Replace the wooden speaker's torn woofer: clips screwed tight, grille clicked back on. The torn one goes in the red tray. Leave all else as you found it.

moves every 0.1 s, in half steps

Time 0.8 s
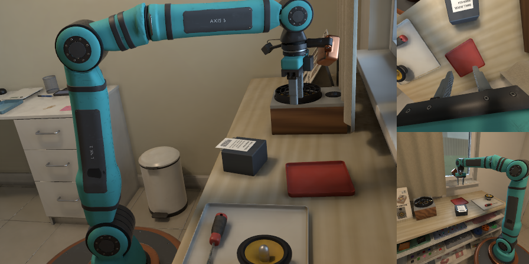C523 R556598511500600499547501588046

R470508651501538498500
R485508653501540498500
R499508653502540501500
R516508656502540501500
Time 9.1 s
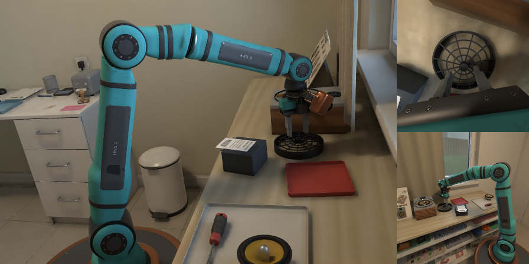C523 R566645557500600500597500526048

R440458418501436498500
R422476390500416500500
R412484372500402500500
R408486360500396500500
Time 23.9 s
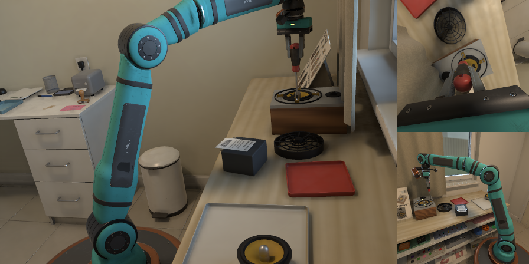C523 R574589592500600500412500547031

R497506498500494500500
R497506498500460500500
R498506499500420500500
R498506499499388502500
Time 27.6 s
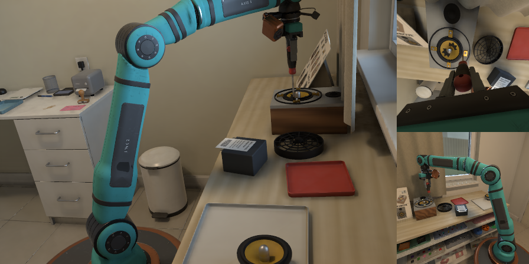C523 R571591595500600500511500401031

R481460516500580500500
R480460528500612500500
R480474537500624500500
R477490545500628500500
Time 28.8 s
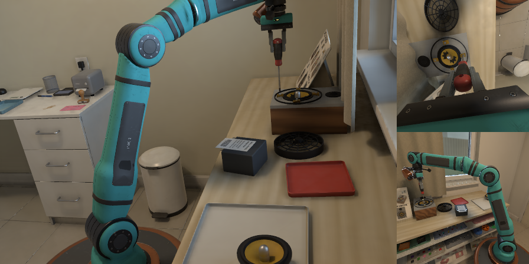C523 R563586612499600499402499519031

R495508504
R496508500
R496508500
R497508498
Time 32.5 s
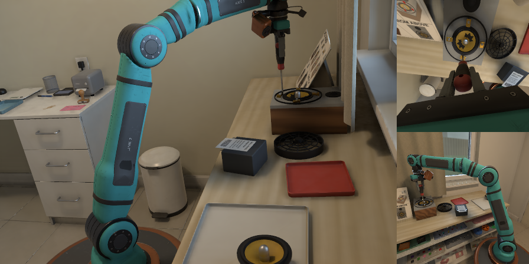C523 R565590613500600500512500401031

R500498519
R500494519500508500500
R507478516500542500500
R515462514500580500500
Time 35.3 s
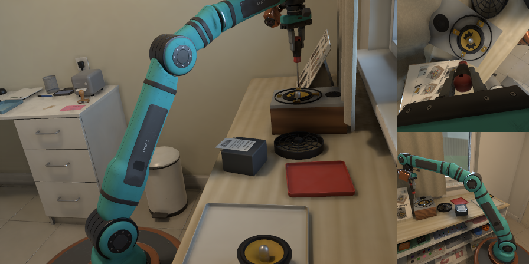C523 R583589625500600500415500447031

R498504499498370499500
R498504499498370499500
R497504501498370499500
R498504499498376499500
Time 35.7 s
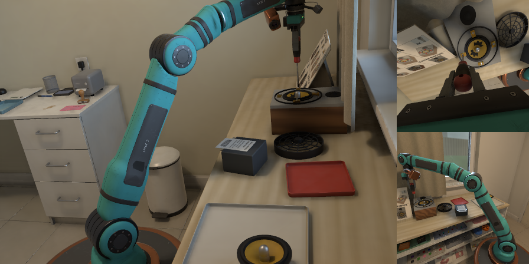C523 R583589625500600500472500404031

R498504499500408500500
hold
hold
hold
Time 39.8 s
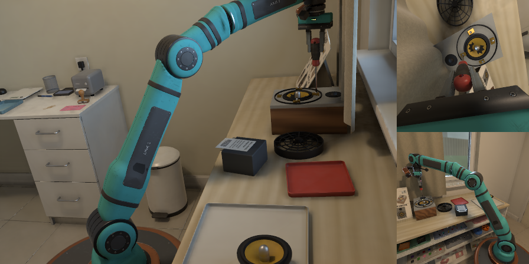C523 R595589604500600500411500546031

R498506499500422500500
R498506499500390500500
R498504499500374500500
R498504499500370500500
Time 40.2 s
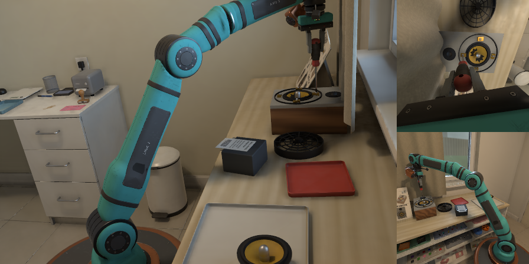C523 R595589604500600500401500490031

R498504499500368500500
R498504499498370499500
R497504501498370499500
R497504501498370499500
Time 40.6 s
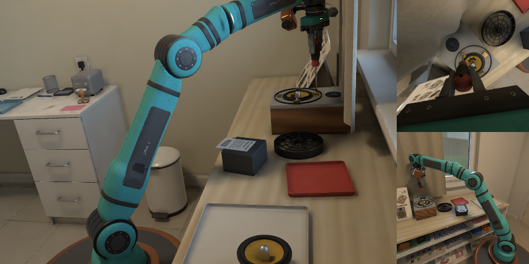C523 R595589604500600500426500433031

R498504499498368499500
R498504499500368500500
R498504499500376500500
R498504499500410500500
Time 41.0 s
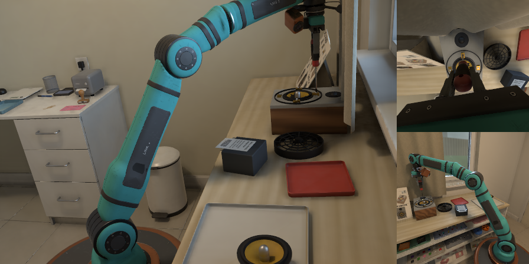C523 R595589604500600501489501401031

R497504501498448499500
hold
hold
R498504499
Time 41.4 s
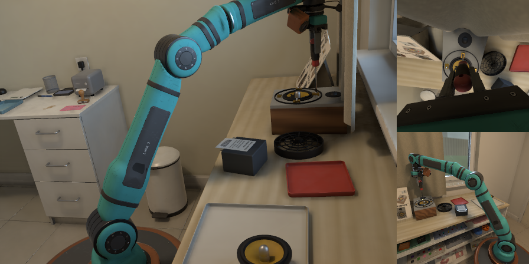C523 R595589604501600500512500401031

hold
R498498499
R498486499
R496482507
R490484520500500500500
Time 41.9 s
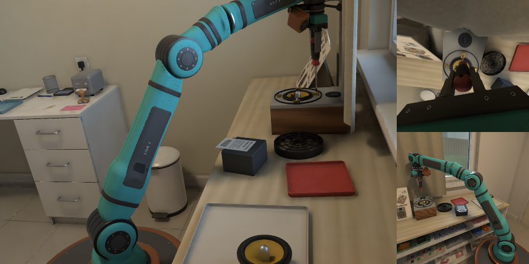C523 R595588605500600500512500401031

R486496527
R488512523
R491518511
R492512497
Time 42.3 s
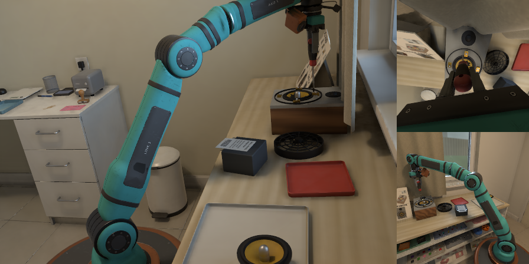C523 R593590608500600500512500401031

R493504489
R491498480
R491496476
R493496474
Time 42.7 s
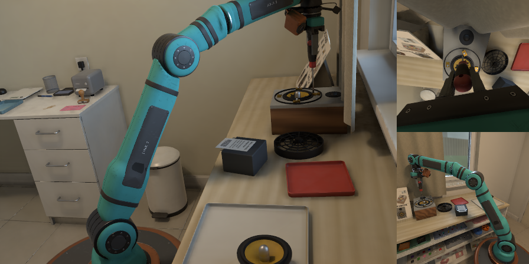C523 R593590606500600500512500401031

R494496475
R496498476
R495498478
R495498478
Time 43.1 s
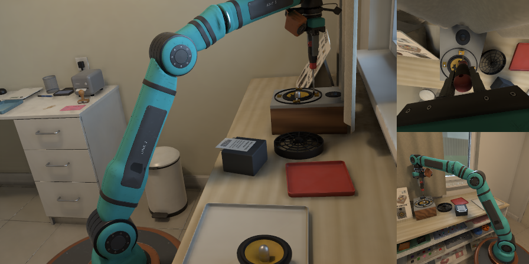C523 R592591602500600500512500401031

R492490479
R490474478
R488456481
R488442485
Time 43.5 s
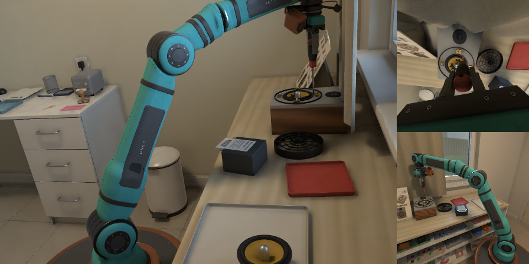C523 R591587599500600500512500401031

R492446490
hold
R497482498
hold
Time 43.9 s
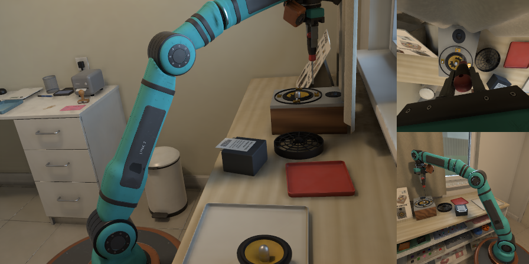C523 R590582598500600500512500401031

hold
R497496498
R497496498500502500505
R493490500500506500500
R485486505500514500500
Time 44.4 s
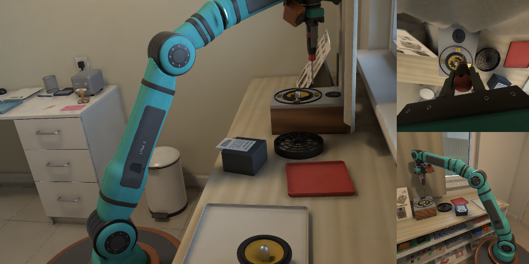C523 R590582598500600500511500401032

R464492516500536500500
R441504527500560500500
R414514540500586500500
R397516549500602500500
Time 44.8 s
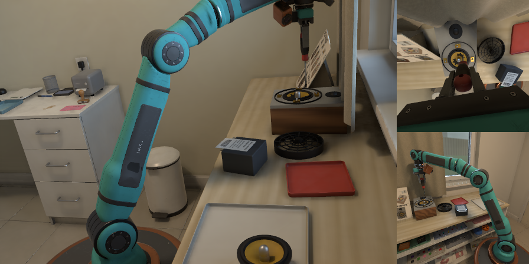C523 R583582602500600499484499401032

R385510553501614498500
R380504557501618498500
R377498558501620498500
R377494558500618500500
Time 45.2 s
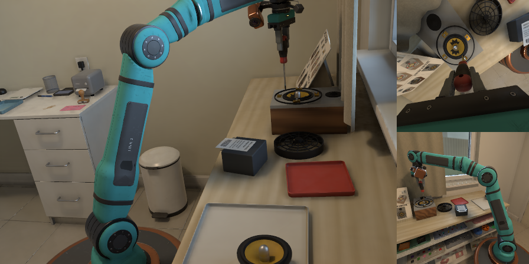C523 R567584610501600499434500425032

R382494554494612499500
R387494550487606499500
R396496542476596497500
R404502537466586498500
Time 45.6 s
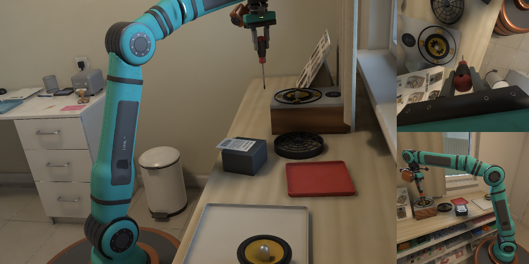C523 R546584620499600492401498485032

R419524528461572499500
R435550521462556500500
R456590510468538502500
R472620504476522501500
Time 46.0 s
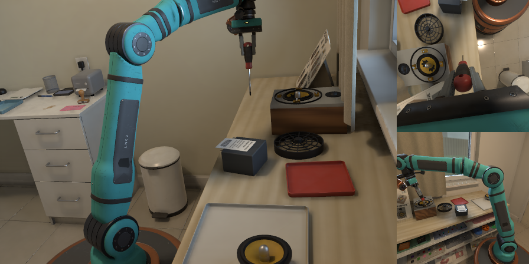C523 R535591624494596473402499520032

R485642498482510503500
R492646497486502503500
R495628497489500503500
R497598498492500502500
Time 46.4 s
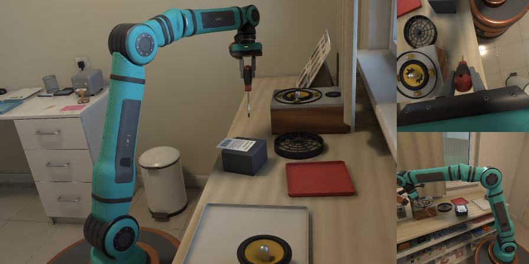C523 R534614624491593464403500524032

R497566498
R497546501
R502536515
R507534535
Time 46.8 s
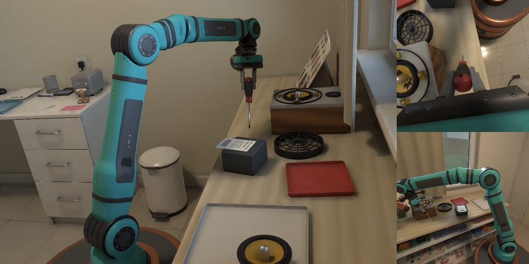C523 R534623624490592462403500525032

R513538558
R515548571
R516566576
R518582577
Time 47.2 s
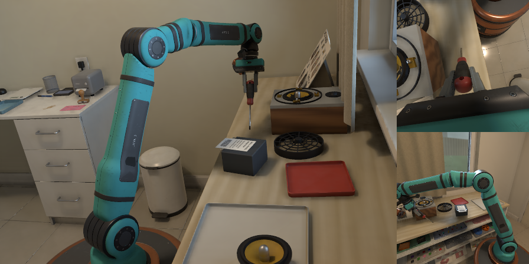C523 R536629632490591460403500525032

R516592569
R514596561
R508598547
R506594536
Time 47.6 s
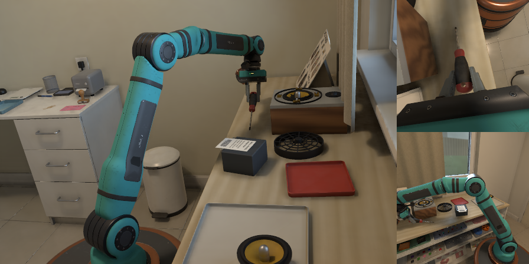C523 R539646644490592461403500525032

R503578525
R500560514
R500538507
R499522502
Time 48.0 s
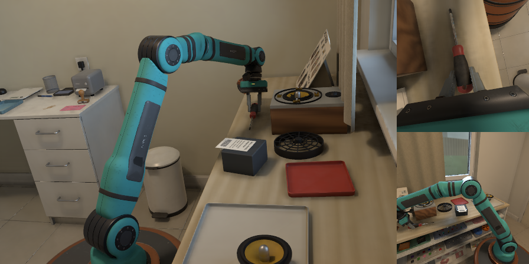C523 R540657648490592461403500525032

R499510502
hold
hold
hold
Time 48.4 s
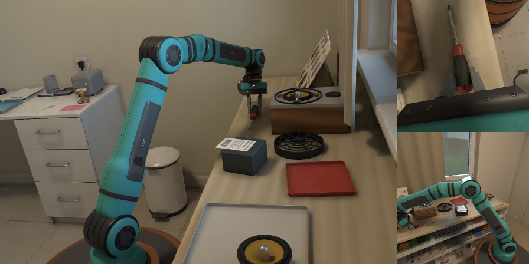C523 R540659648490592462403500525032

hold
R498498499502500501515
hold
hold
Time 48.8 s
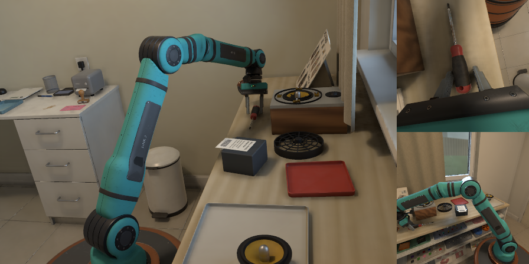C523 R540659648490592462403499525047

R498496499
R498484499501500498500
R498462499504500498500
R499428502507500497500
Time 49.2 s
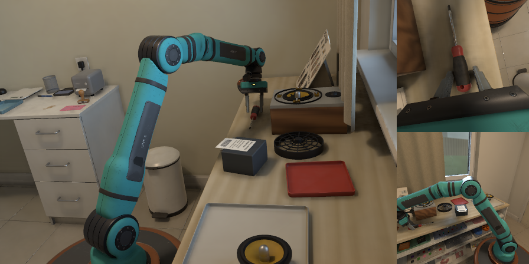C523 R540656648490592463403500525047

R499390502511500497500
R502368501515500495500
R504360498519498496500
R512378489525496494500
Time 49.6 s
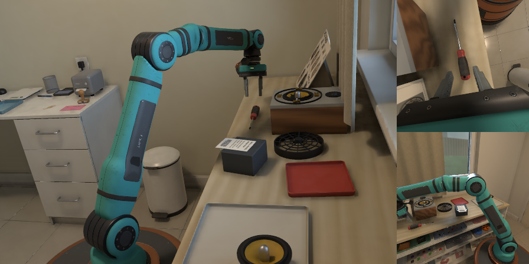C523 R540637648493595471403500524047

R525406478530494493500
R543438461538490493500
R559460443540484492500
R574468426538480493500
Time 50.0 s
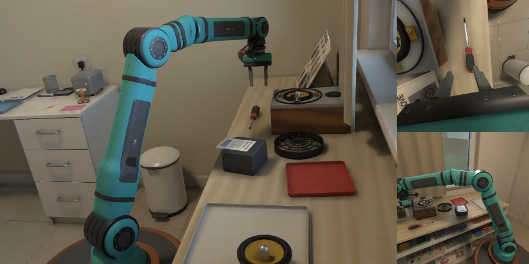C523 R548627642497599490402499518047

R585462409528478494500
R594450398517476496500
R596444390508476498500
R599442387503476499500
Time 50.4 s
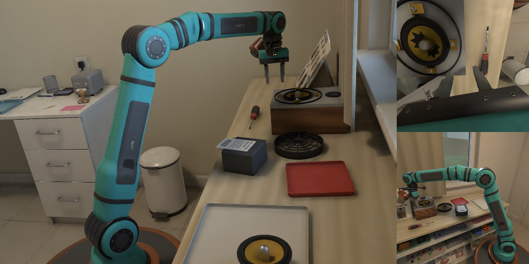C523 R561621628500600500400500506047

R596444388500476500500
R586454400498478499500
R568464420498484499500
R545476446498490499500
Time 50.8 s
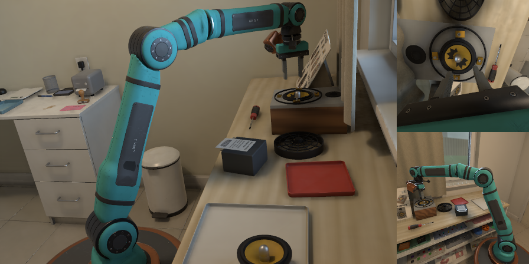C523 R576612611500600500400500493047

R523486470
hold
hold
hold
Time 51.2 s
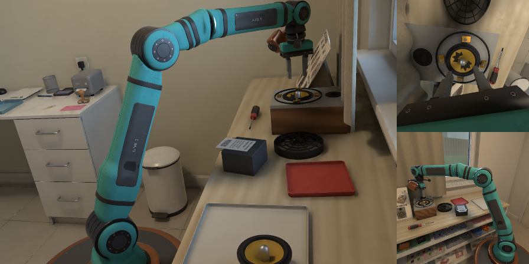C523 R578612608500600500400500492047

R498514499500500500490
R498532499
R498554499
R497568498
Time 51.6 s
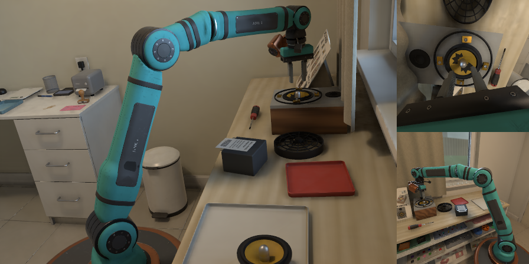C523 R579617608499600500400499492037

R497572498
R497566498
R498552499
R497538498
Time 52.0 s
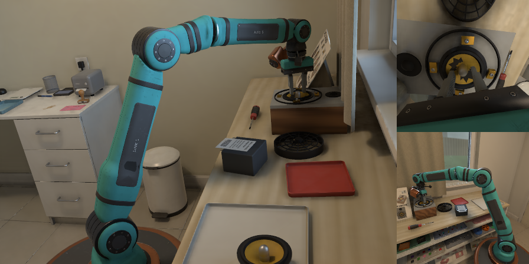C523 R579628608499600500400499492037

R498520499
hold
hold
hold
R497496501501500498463
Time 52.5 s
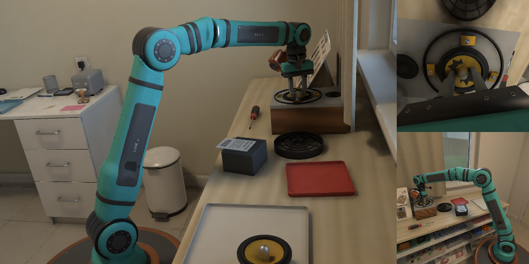C523 R579630608500600500400499492037

hold
hold
R498496499500500500500
R498494499
R498484499
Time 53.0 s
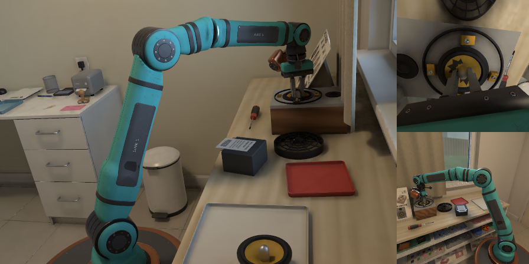C523 R579630608500600500400500492022

R497472498
R497450498
R497430498
R498404499
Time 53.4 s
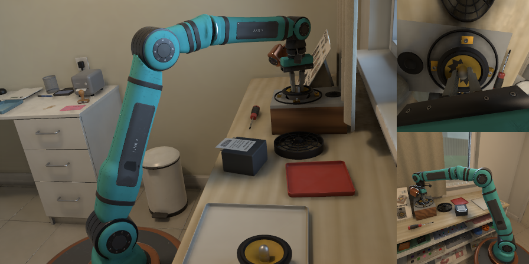C523 R578624608500600500400500492022

R499388497
R497388489
R494402475
R493430446
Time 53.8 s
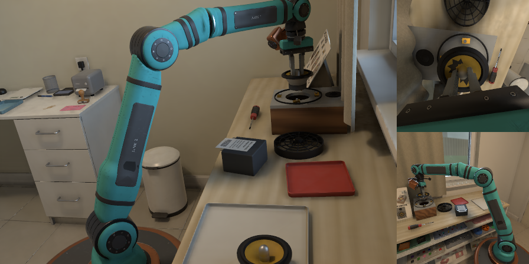C523 R578607606500600500400500492022

R490458414
R486482378
R483498353
R482516340
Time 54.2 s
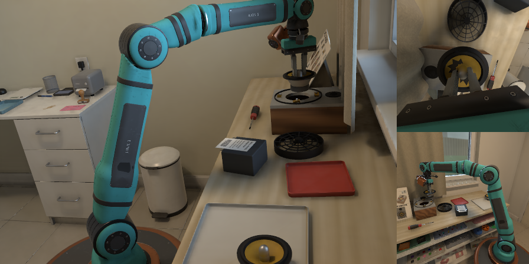C523 R577605588500600500400500492022

R484534337
R483550338
R483560341
R482566343
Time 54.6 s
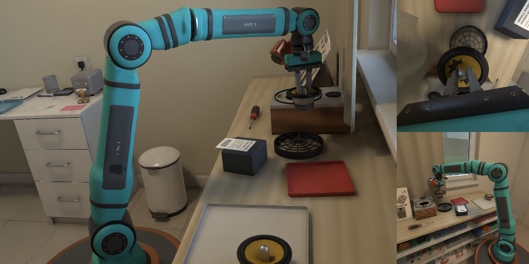C523 R574614562500600500400500492022

R482568343
R483568341
R483566341
R483560338
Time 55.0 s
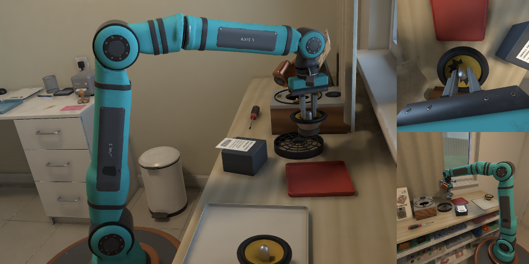C523 R572626537500600500400500492022

R483554338
R482546340
R484542348
R485542376
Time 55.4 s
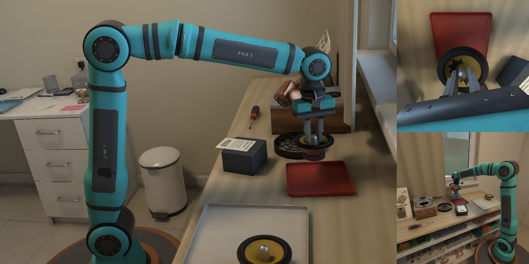C523 R569634512500600500400500492022

R490544409
R493548446
R497546475
R498542492
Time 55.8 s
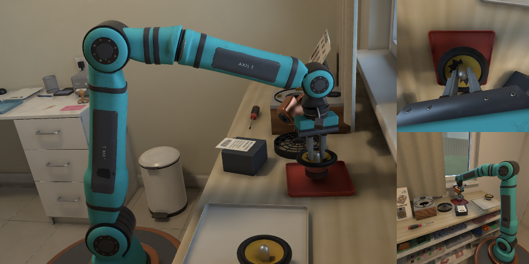C523 R568643503500600500400500492022

R498532499
R498520499
hold
R498498499
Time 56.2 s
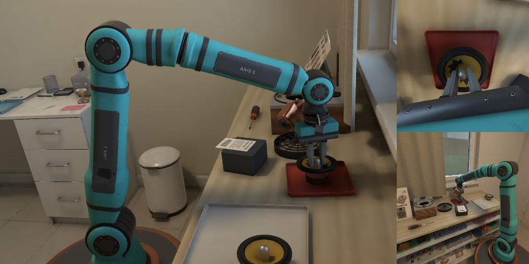C523 R568646502500600500400500492022

hold
hold
R498498499500500500525
hold
hold
